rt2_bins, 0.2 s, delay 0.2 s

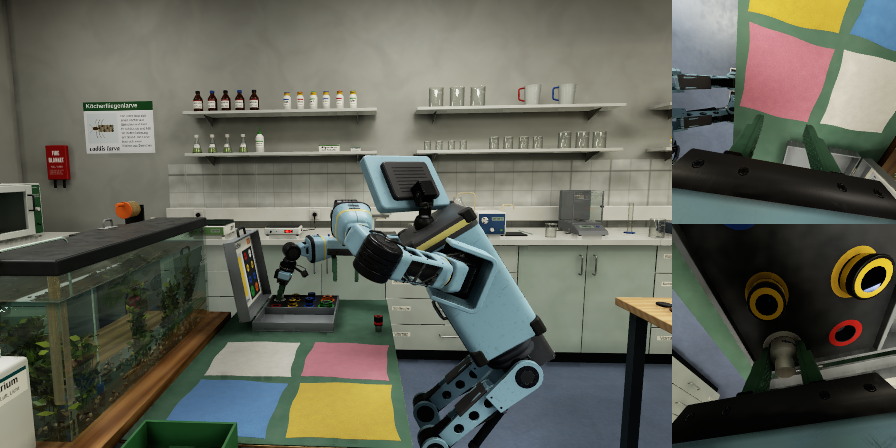R 723 -297 42, 27 2 -96, -3 100 1, 32. L 399 199 254, 1 -1 -100, 100 -1 1, 55. Base. Camera 313 1511 579, 9 -99 -12, -100 -9 -1

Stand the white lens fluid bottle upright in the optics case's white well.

0 128 128 128 128 128 128 148 128 128 128 128 128 128 127 128 128 128
